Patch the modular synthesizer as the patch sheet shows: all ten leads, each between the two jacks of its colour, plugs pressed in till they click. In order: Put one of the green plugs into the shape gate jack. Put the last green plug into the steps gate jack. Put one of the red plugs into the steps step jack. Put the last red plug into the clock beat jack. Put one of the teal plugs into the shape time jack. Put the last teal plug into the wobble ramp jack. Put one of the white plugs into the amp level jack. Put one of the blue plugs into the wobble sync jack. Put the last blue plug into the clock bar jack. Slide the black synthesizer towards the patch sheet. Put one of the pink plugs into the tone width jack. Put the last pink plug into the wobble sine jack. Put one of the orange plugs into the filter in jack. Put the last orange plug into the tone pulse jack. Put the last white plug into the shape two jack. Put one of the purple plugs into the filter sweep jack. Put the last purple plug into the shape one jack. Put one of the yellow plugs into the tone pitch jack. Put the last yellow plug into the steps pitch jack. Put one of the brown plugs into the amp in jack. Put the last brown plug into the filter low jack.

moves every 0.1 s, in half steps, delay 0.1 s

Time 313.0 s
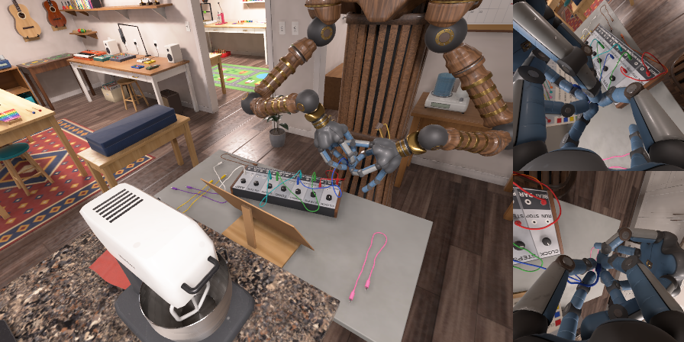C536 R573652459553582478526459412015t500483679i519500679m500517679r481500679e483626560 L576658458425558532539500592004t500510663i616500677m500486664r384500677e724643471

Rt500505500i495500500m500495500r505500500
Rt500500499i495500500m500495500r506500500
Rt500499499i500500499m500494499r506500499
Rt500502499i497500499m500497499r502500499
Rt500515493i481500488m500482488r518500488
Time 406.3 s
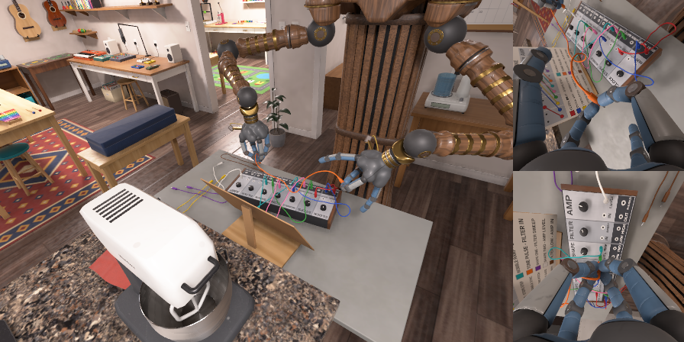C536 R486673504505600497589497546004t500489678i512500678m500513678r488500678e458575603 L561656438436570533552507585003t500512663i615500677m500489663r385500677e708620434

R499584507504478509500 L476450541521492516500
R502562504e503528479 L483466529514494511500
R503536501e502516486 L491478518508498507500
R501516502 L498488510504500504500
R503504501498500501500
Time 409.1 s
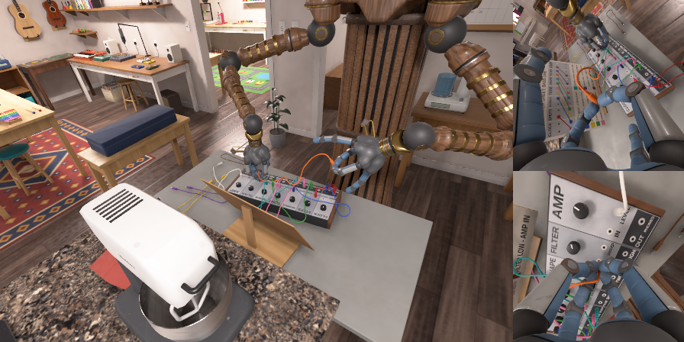C536 R485697505502600501582498558004t500489678i512500678m500513678r488500678e460586598 L556646446428558538546500589003t500511663i615500677m500489663r385500677e708626438

hold
hold
R501508502t500533474i456500460m500453458r544500460
R501512502t500536471i453500454m500450452r547500454
R503516501t500536470i452500453m500449451r548500453
R503516501
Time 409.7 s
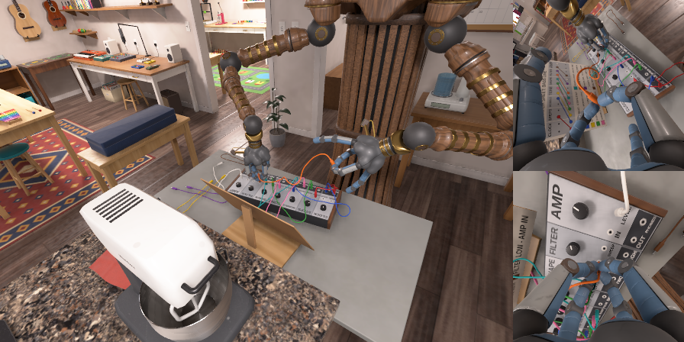C536 R485698505502600501582498558004t500489678i512500677m500513678r488500677e460587598 L556646446428558538546500589003t500512663i615500677m500489663r385500677e708626438

R502518504
R501520502
hold
hold
R503508501
R503502501
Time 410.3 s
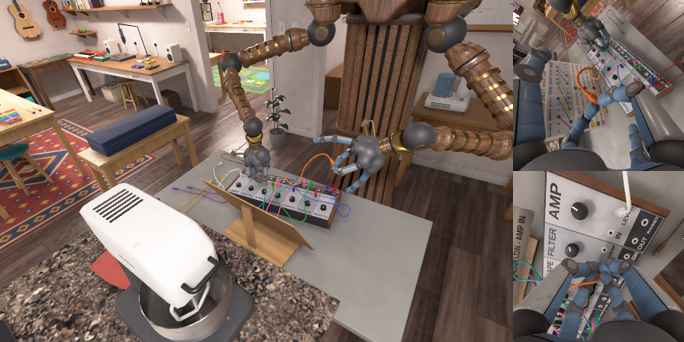C536 R485700505502600501582498558004t500489677i512501677m500513678r488500677e460588598 L556646446428558538546500589003t500512663i615500677m500489663r385500677e708626438

hold
hold
hold
R503498501
hold
hold
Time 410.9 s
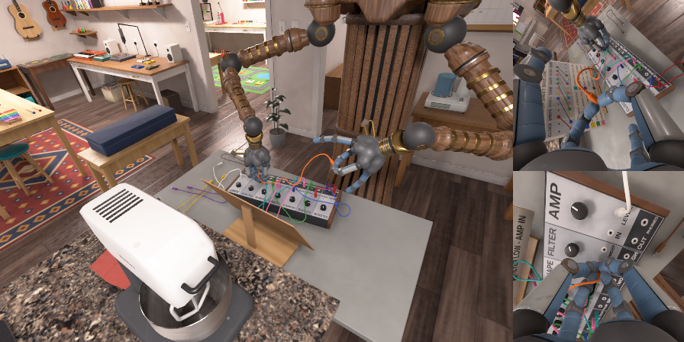C536 R485700505502600501582498558004t500489677i512501677m500513678r488500677e460588598 L556646446428558538546500589003t500512663i615500677m500489663r385500677e708626438

hold
Rt500533473i455499457m500452455r545500457 Lt500477478i501500500m500535464
R503500501t500516486i474499477m500471475r526500477 Lt500476476m500536461
R503502501t500489498i506499496m500504495r494500496
Rt500478501i523500502m500523501r477500502
Rt500474503i526501503m500526503r473501503
Rt500481503i523501504m500524504r473501504
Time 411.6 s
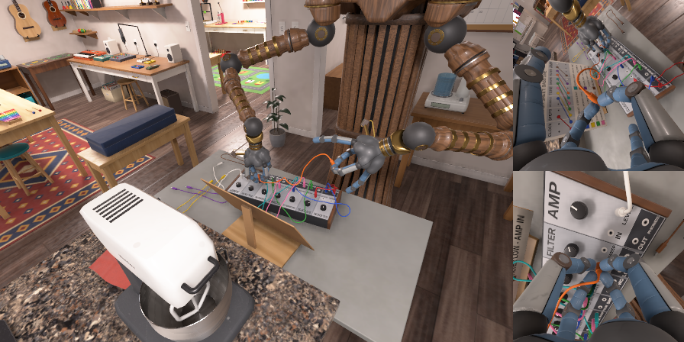C536 R485700505502600501582498558038t500470678i528500677m500528677r473499677e460588598 L556646446428558538546500589003t500511663i616500677m500489663r385500677e708626438

Rt500494501i509500501m500509501r481501502
Ri501500500m500501500r488501501
Rt500502500i498500500r493501501
Rr498501501
R501496502r501500501
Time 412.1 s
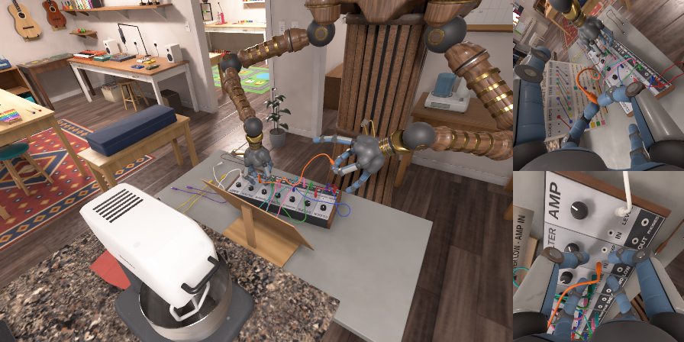C536 R485700505502600501582498558053t500464679i537500678m500536678r455500679e460588598 L556646446428558538546500589003t500511663i616500677m500489663r385500677e708626438

R501494502r503500501
R503490501r505500500
R503482501r506500500
R500466500r506500499
R500436500r505500499
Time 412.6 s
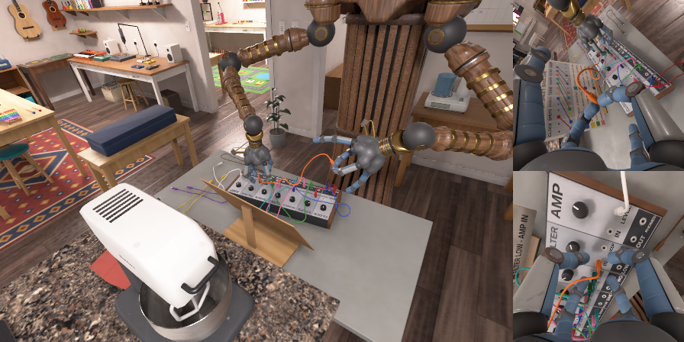C536 R485696505501600501582499558052t500464679i536500678m500536678r461500680e460586598 L556646446428558538546500589003t500511663i616500677m500489663r385500677e708626438

R503410501499506498500r504501499
R505400497497520495500
R513402491497534490500r501500500e495466518
R522406480497544486500e496474506
R530412470498550483500
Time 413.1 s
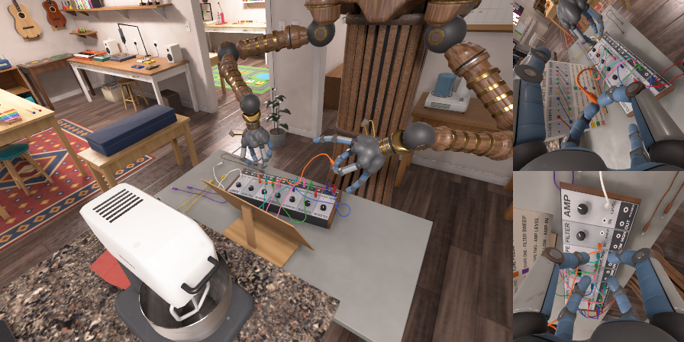C536 R488670503507600497593494537052t500464679i536500678m500536678r464500679e458575603 L556646446428558538546500589003t500511663i616500677m500489663r385500677e708626438

R536416464497552481500
R541420462499552480500
R546424457501552479500e497496475 L504498503
R548426454503550479500e495488467
R549428451503550479500
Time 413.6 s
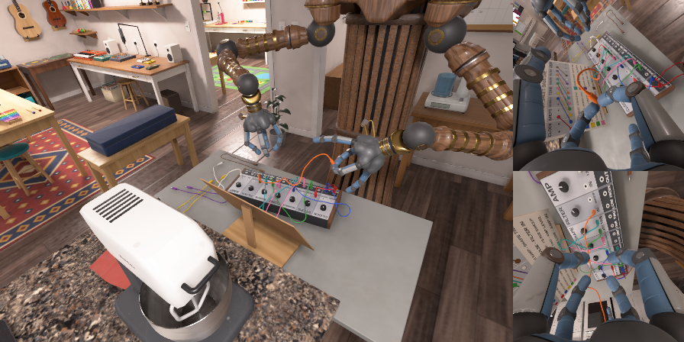C536 R499648491522597490597477489052t500464679i536500678m500536678r464500679e458572599 L556646446428558538546500589003t500511663i616500677m500489663r385500677e708626438

R549432451505550478500
R552434452506550477500
R552434452506548477500e498490456
R551434450508546476500e497484454
R553436449510546475500
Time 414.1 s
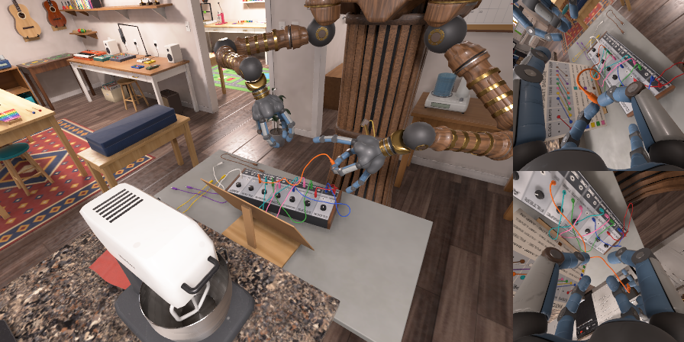C536 R513630477535592483574462445052t500464679i536500678m500536678r464500679e457569589 L556646446428558538546500589003t500511663i616500677m500489663r385500677e708626438

R555436448512546474500
R555438448512546474500
R556442450512546474500e504486454
R557450452514542473500e504482454
R557470454513536476500
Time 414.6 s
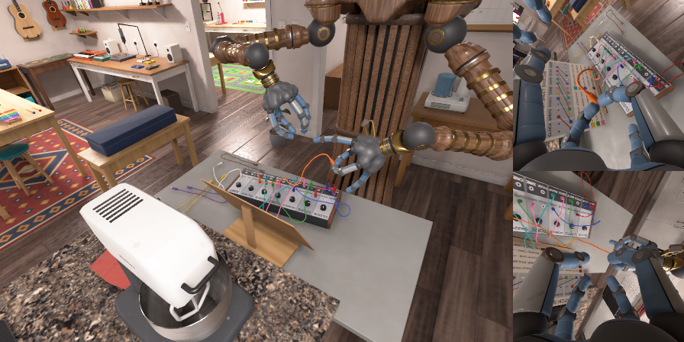C536 R529613462547585476533458416052t500464679i536500678m500536678r464500679e457564575 L556646446428558538546500589003t500511663i616500677m500489663r385500677e708626438

R550492462509528482500
R533508477504514489500
R524526490
R529542490
R538556486e510526466
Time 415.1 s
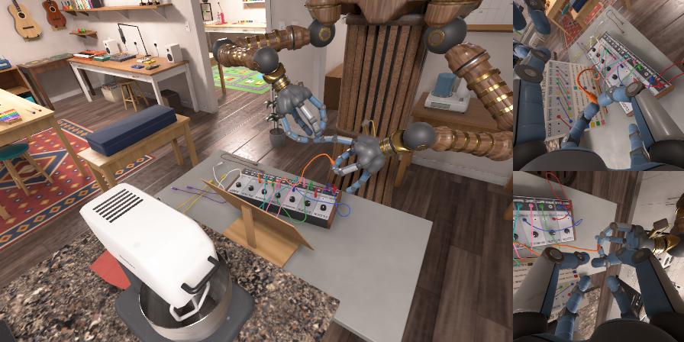C536 R539617455551582474519460410052t500464679i536500678m500536678r464500679e459568567 L556646446428558538546500589003t500511663i616500677m500489663r385500677e708626438

R546568480e512528461
R549574478e514536457
R546570480e515536459
R539556483e514532466
R529542490
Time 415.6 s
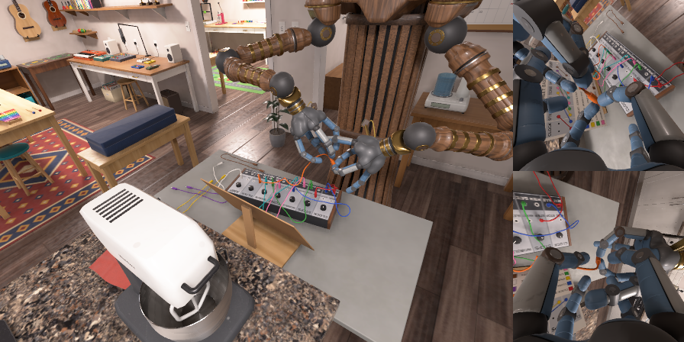C536 R551636449551582474519460410052t500464679i536500678m500536678r464500679e462576557 L556646446428558538546500589003t500511663i616500677m500489663r385500677e708626438

R516526496
R507510501
hold
hold
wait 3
R499498503 L499498503
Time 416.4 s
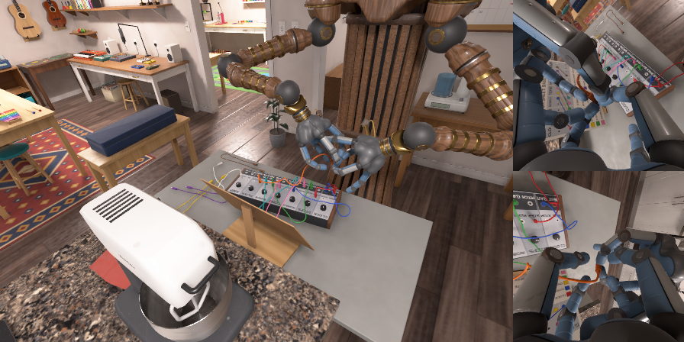C536 R553640448551582474519459411052t500464679i536500678m500536678r464500679e463579555 L556646446428558538546500589003t500511663i616500677m500489663r385500677e708626438

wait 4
R499498503t500502500i499500500m500499500r502500500
R498498501t500505500i496500500m500496500r505500500
hold
Rt500505500i496500500m500496500r505500500
R501500502t500505500i496500500m500496500r505500500
Ri496500500m500496500r505500500
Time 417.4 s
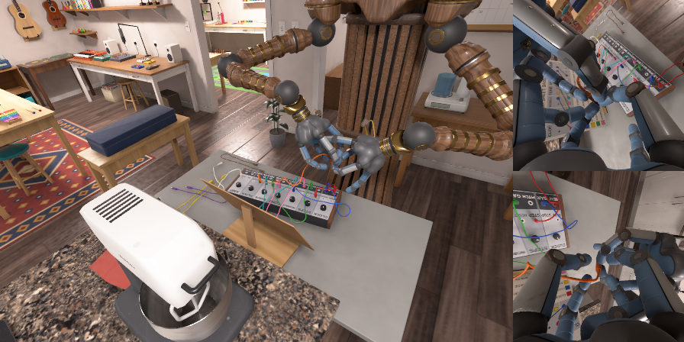C536 R553640448551582474519459411043t500470679i532500678m500532678r469500679e463579556 L556646446428558538546500589003t500511663i616500677m500489663r385500677e708626438

Rt500505500i496500500m500496500r505500500
Rt500505500i496500500m500496500r505500500
Rt500505500i496500500m500496500r505500500
Rt500505500i496500500m500496500r506500500
Rt500505500i496500500m500496500r506500499
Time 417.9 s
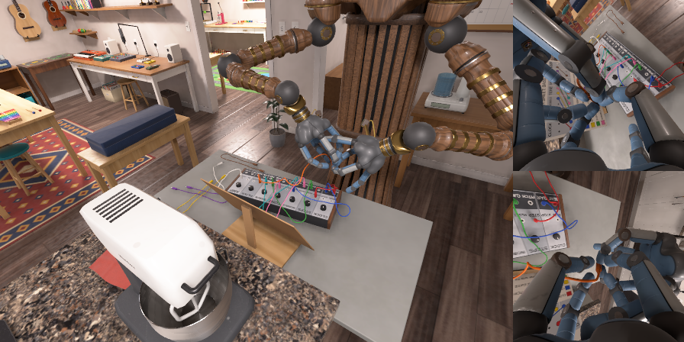C536 R553640448551582474519459411029t500477679i527500679m500526679r476500679e463579556 L556646446428558538546500589003t500511663i616500677m500489663r385500677e708626438

Rt500505500i496500500m500496500r506500499
Rt500505500i496500500m500495500r506500500
Rt500505500i495500500m500495500
Rt500505500i495500500m500495500r505500500
Rt500505500i495500500m500495500r506500500
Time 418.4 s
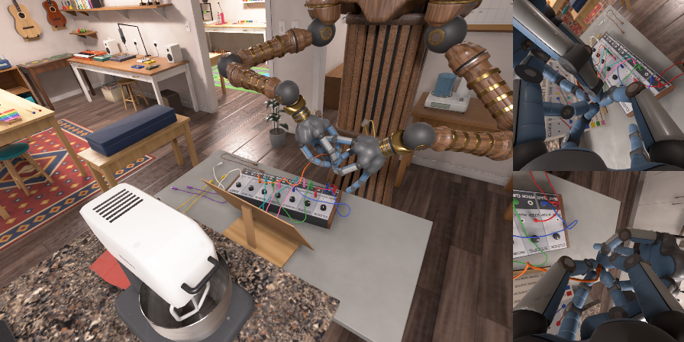C536 R553640448551582474519459411016t500485679i521500679m500521679r484500679e463579556 L556646446428558538546500589003t500511663i616500677m500489663r385500677e708626438

Rt500500499i495500500m500495500r506500500
Ri495500500m500495500r501500500 L500498504
Ri495500500m500494500r500500499
Ri499500500m500494500
Rm500494499
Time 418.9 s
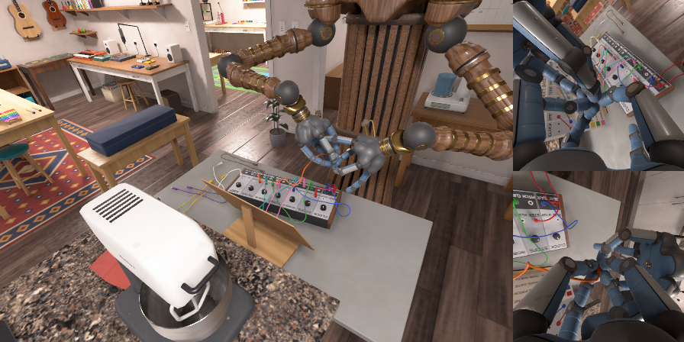C536 R553640448551582474519459411010t500485679i516500680m500514680r486500680e463579556 L556646446428558538546500589003t500511663i616500677m500489663r385500677e708626438

Rt500507496i488501493m500489493r513500493
Rt500519489i471501481m500474481r529500481
Rt500526483i462500472m500464471r538500471
Rt500521487i468500478m500470478r531499478
L501498502
Ri469499478
Rt500520487
hold
Lt500499498i494500502m500512491r505500501
Lt500510506m500486506
Lt500513507m500481511
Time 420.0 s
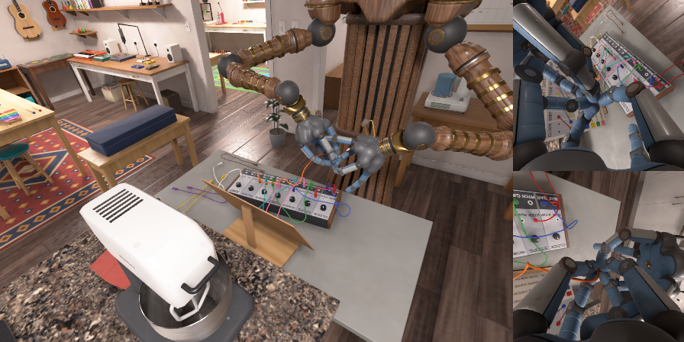C536 R553640448551582474519459411005t500486678i514500678m500511678r489500678e463579556 L556646446428558538546500589004t500513663i614500677m500489663r388500678e708626438

Rt500521486i468499477m501470477r531498477 Lt500512506m500480511
Rt500520486i469499478m501471478r530498478 Lt500503502m500485508
Lt500496501m500497505
Rm501471479r530498479 Lm500503503
Lt500497501m500505502
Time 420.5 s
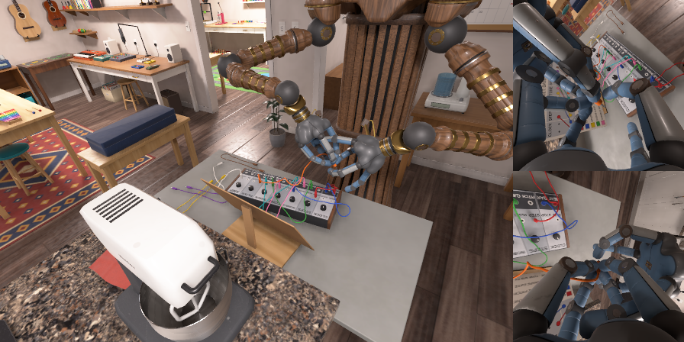C536 R553640448551582474519459411005t500486677i514500678m500511678r489500678e463579556 L556646446428558538546500589033t500521670i611500678m500469676r390500679e708626438

Lt500501504m500503502
Lt500504506
Lt500506507
Lt500506505
hold
R494498505 L508498498t500500495i535500479m500500485r465500479
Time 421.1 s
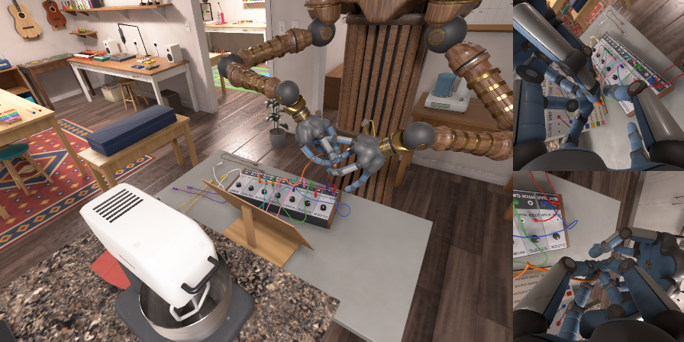C536 R553640448551582474519459411005t500486677i514500678m500511678r489500678e463579556 L556646446428558538546500589035t500527679i611500678m500472679r390500679e708626438

R478498515 L530496488t500504485i529500485m500493488r471500485
R461498524i469498478r530497479e490500534 L553492476t500505486i529500482m500494487r471500482
R444498532e487498546 L571488467i511500491r488500491
R442498531499498503500 L569488468500500500500i505500495m500499497
R453502519498494505500 L540494482t500501498i504500496
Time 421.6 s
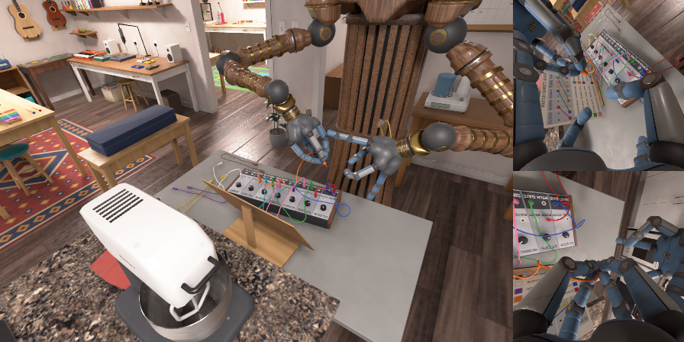C536 R542640453551582473519459411005t500486678i514500678m500511678r489500678e460579566 L570644439427557537546500589043t500531664i642500662m500468663r355500658e719625443

R458506505495486509500t500522486i468498477m501470478r531497478 Lt500501499i503500497
R438512497491474518500 Lt500500499i503500497
R418518496488464526500t500523484i466498475m501469476r533497476e497478495
R406520500488458530500t500526482i462498471m501465472r536497472 Li503500497
R405524511488454530500t500529478i459498466m501462467r540497467 Li506500494
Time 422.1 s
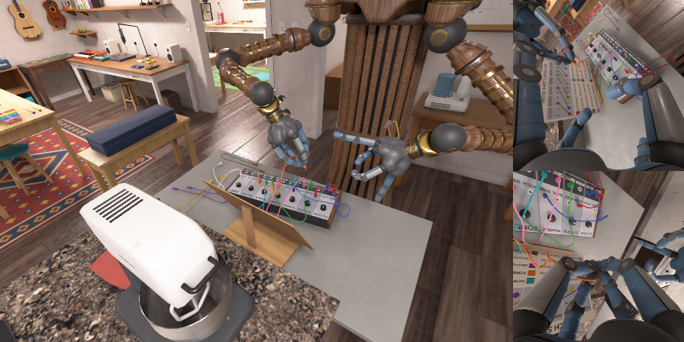C536 R522644453542588479550458424005t500486678i514500678m500511678r489500678e460576567 L571644438427557538546500589044t500532663i639500663m500468663r354500658e720624444

R419534536488450530500m501461467e495490518
R443544562491450531500i458498466e493488530 L502498504i507500494
R478548582493450530500m501462468e493486535
R508548592495450527500e494488537 Li503500497
R527544596497448526500e495484527 Li503500497
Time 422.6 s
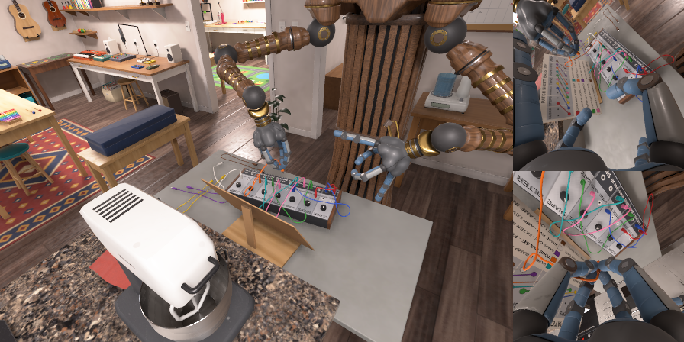C536 R510656471525596487588472462004t500486677i513500678m500511678r489500678e458573577 L572644438427558538546500589044t500532663i644500659m500468663r354500658e720624444

R539544592500448527500t500526481i462498470m501465472r536497471
R543546590501448524500t500528479i459498466m501462469r539497468 Li505500496
R541550587504446522500t500529479
R538562582506446521500t500528480i460498468m501464471r538497470e502494477
R533572566507452519500t500529478i458498465m501462468r540497467 Li501500499
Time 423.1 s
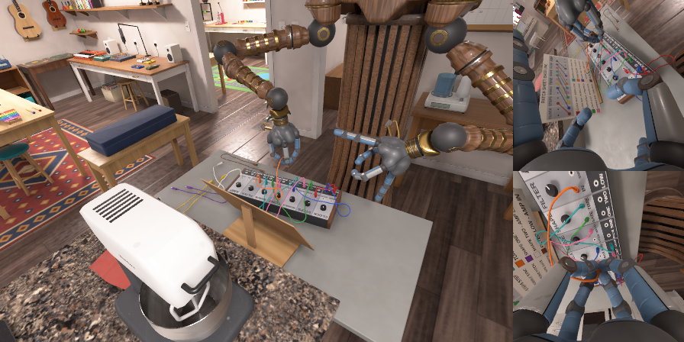C536 R520671495507600496599494511004t500487677i514500678m500511678r489500678e457570579 L572644438427558538546500589044t500532663i646500658m500468663r354500658e720624444

R520582541507464514500
R509582518504478509500
R504562507502490504500
R502536504t500526481i462497470m502466473r536496472
R499514503t500521486i469497478m502473481r529496480
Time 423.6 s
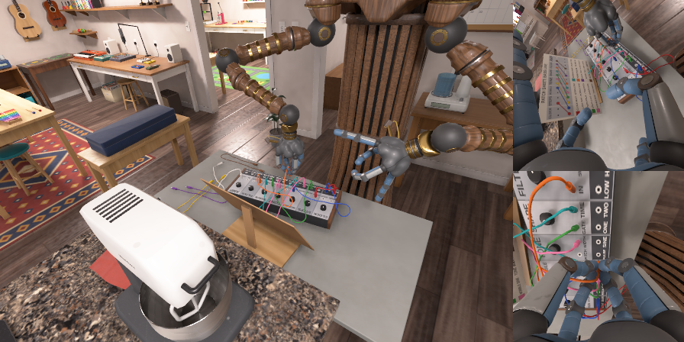C536 R522690501500600500595500530004t500486677i514500678m500511678r489500678e459578573 L572644438427558538546500589044t500532663i646500657m500468663r354500658e720624444

R501502502t500522486
hold
Rt500522485 L501498502
R501502502499500498500
R499512503496500491500
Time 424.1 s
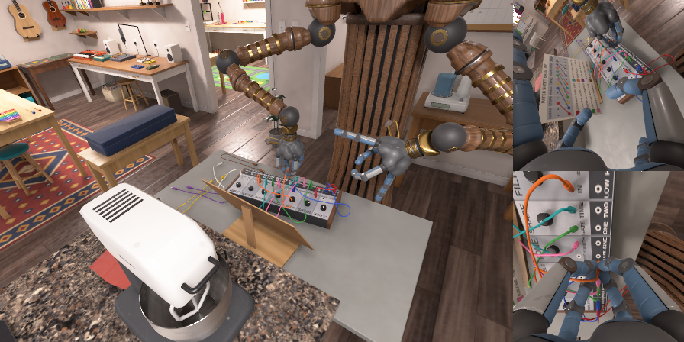C536 R522691501500600500595500530005t500486678i514499678m500511678r489500678e459579573 L572644438427557538546500589044t500532663i646500657m500468663r354500658e720624444

R499522503492500488500
R499522503493500490500t500524484i467497476m502472480r530496478
R498518501496500493500t500523484i468497477m502474481r529496479
R502510499
R504506500r529496480
